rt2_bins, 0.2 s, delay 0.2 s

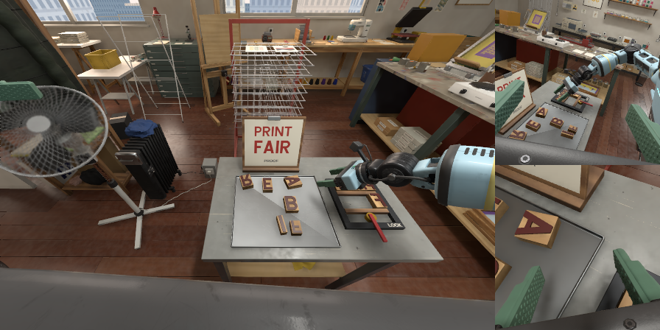R 534 -265 82, 48 46 -75, 69 -72 1, 75. L 275 291 456, 36 -93 -7, -93 -36 -1, 110. Base. Camera 124 5 542, 71 4 -71, 6 -100 0

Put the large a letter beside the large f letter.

0 133 149 126 128 128 104 81 128 128 128 128 128 128 0 128 128 128
